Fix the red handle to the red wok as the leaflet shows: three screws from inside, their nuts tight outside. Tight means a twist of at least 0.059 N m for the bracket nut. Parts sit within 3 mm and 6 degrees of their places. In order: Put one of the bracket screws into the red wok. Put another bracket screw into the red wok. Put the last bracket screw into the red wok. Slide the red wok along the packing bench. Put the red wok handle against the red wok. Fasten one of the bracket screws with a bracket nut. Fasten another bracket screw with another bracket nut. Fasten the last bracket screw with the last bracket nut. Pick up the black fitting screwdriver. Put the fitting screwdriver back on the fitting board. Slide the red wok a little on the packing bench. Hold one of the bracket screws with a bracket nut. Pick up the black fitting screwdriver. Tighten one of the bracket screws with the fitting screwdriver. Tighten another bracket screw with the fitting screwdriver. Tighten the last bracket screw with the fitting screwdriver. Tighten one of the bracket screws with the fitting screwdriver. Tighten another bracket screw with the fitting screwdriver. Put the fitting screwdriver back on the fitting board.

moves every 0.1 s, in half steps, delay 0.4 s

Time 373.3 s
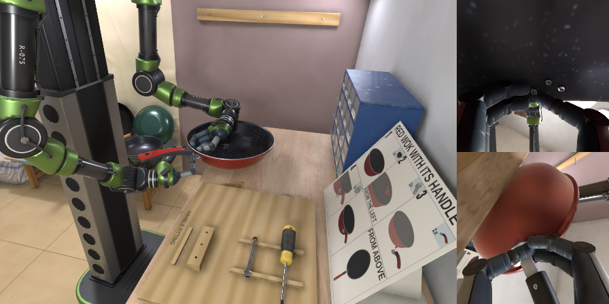C529 R471622470574460555433446551000t500492630i512502629m488508631e376572406 L472619470426539445557492418007t500512629i512488631m488489630e422576535

L507504497600450569500
L507504497598450570500
L504506498590452568500
L501506497581456561500
L499504498558470543500
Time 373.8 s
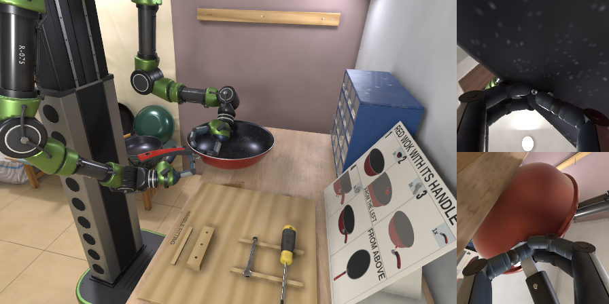C529 R471622470574460555433446551000t500492630i512502629m488508631e376572406 L473619469426542447564567463007t500512629i512488630m488488630e423576537

L500502500534484524500
L498500501
hold
Rt500508495m500491495 L498500501501500502500
hold
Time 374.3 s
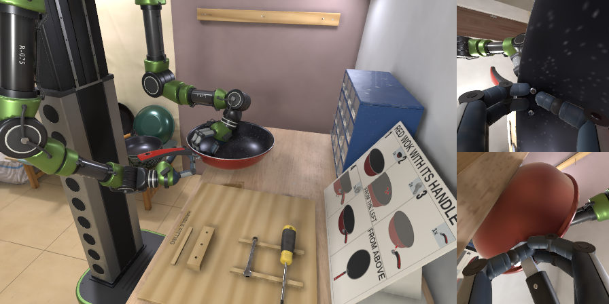C529 R471622470574460555433446551000t500492630i512502629m488508631e376572406 L473620469424540448531592525007t500512629i512488630m488488630e434577532

L498498501500500500500
L498498501
L497498499t500497498i500502499m500502499
Lt500496500i500505500m500504500
L497500499t500496501
